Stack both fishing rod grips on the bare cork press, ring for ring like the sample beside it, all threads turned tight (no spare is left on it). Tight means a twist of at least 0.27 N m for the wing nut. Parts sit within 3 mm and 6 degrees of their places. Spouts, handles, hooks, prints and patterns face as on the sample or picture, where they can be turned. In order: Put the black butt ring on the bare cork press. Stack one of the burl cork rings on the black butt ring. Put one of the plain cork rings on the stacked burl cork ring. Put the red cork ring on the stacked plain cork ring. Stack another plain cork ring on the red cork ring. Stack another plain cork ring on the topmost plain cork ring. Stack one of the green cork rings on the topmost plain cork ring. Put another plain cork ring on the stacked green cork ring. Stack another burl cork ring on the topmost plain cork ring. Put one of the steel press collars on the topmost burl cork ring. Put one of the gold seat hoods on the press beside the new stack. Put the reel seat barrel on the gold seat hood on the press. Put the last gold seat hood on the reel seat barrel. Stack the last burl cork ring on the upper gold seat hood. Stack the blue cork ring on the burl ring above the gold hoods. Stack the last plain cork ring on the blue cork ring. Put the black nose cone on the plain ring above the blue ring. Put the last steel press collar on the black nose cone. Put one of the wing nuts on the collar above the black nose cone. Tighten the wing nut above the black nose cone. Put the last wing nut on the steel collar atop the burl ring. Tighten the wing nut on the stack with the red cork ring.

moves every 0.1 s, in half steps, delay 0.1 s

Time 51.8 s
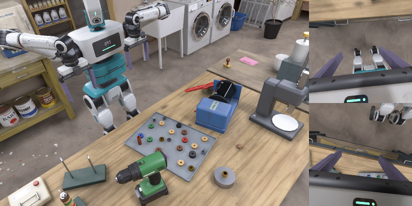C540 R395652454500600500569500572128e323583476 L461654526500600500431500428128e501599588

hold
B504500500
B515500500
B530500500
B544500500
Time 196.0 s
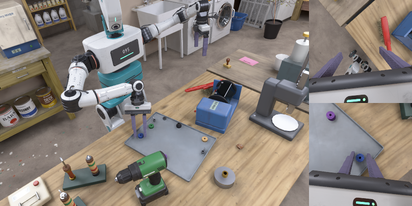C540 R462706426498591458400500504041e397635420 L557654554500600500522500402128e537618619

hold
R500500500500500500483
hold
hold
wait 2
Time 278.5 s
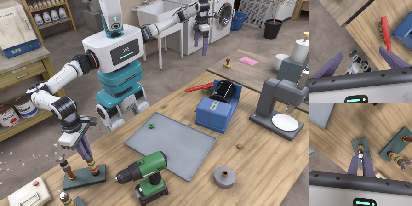C540 R415673374500600500459500409014e363627423 L557654554500600500522500402128e537618620

R501500496500604500500
R501500496500604500500
R499502496498602501500
R499502496498602501500
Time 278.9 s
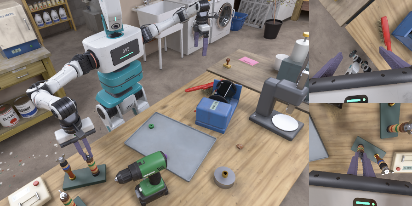C540 R416673374500600501410500456014e363626423 L557654554500600500522500402128e537618620

R499502496498598501500
R499502496500562500500
hold
hold
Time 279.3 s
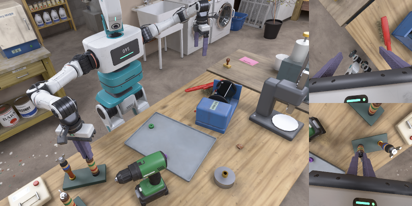C540 R416673374500600500402500518014e363626423 L557654554500600500522500402128e537618620

R497500497498500501500
hold
hold
R497502497498546501500
R497502497500584500500
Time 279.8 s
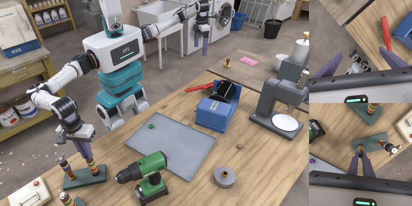C540 R416673374501600500406501533014e363626423 L557654554500600500522500402128e537618620

R497502497501562502500
hold
hold
hold
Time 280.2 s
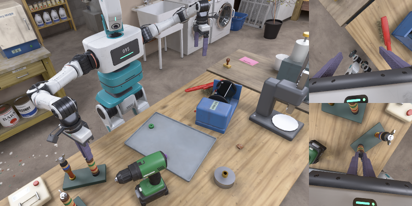C540 R416673374500600500417500556014e363627423 L557654554500600500522500402128e537618620

R497502497500530500500
R497502497500552500500
R497500497500538500500
hold
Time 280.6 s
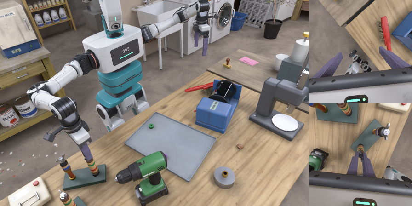C540 R416673373501600500433500574014e363627423 L557654554500600500522500402128e537618620

R497500497499506503500
hold
hold
R496500499500516500500e496492501
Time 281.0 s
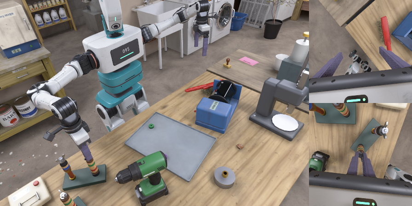C540 R416673373500600500434500575014e363627423 L557654554500600500522500402128e537618620

R496500499500528500500
R496500499500522500500
hold
hold
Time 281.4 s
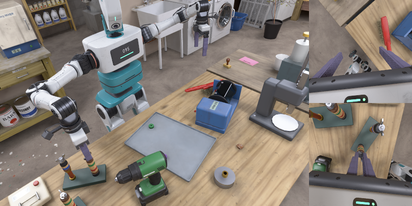C540 R416673373501600500443500582014e363626423 L557654554500600500522500402128e537618620

R496500499501504502540
R496500499501504502540
R496500499501502502540
R496500499501502502540
R497500499500502500540
R500502500500502500500
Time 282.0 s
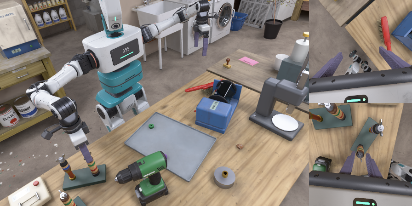C540 R415673373500600500444500583048e363626423 L557654554500600500521500402128e537618620

R500502500
hold
R500496500
R500472500
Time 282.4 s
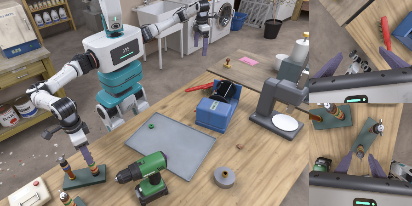C540 R415673373500600500445500583055e363626423 L557654554500600500522500402128e537618620

R501444502
R500420506496500499500
R496406514489500497500
R493414530477500495500
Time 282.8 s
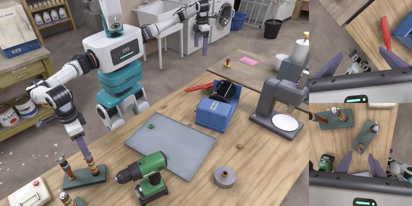C540 R415659374501600498445502583055e365622423 L557654554500600500522500402128e537618620

R490430539471500495500
R491450537473500494500
R495464529479500494500
R497482516489500497500
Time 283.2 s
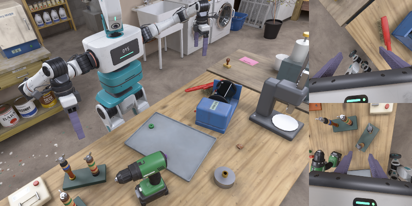C540 R413644382506597476445524580055e354621427 L557654554500600500522500402128e537618620

hold
hold
hold
hold
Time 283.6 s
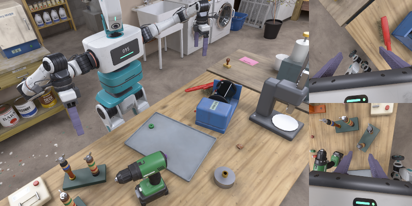C540 R413644383506596474445525580055e353621427 L557654554500600500522500402128e537618620

hold
hold
hold
hold
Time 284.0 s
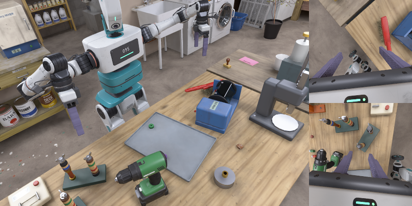C540 R413644383506596475445525580055e353621427 L557654554500600500522500402128e537618620

hold
hold
hold
hold
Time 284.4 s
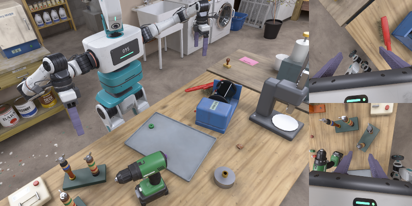C540 R413644383506596475445525580055e353621427 L557654554500600500522500402128e537618620

done
